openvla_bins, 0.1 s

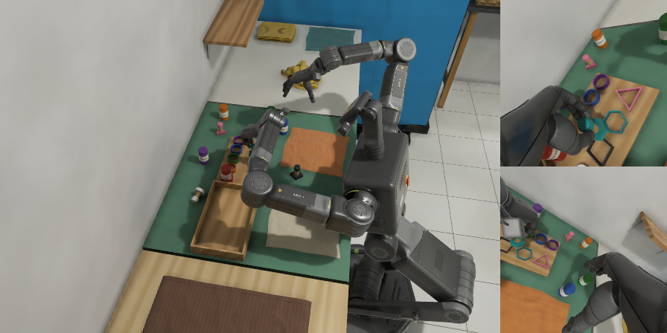R 197 -281 1797, 1 71 71, -92 -27 28, 96, tips 15 -12 123, 21 106 124, 4 106 125, -13 107 122, -28 104 102. L 15 -83 1804, 1 71 71, 76 45 -46, 18, tips 15 -29 124, 24 -62 125, 6 -63 125, -10 -43 56, -22 -41 51. Base. Camera 1327, -1 -71 -71

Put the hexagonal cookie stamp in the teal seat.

128 128 128 128 128 128 255 128 128 128 128 128 128 128 128 128 128 128 128 128 128 128 131 128 138 128 128 129 8 128 128 128 128 128 128 128 128 128 128 128 128 128 128 128 128 128 128
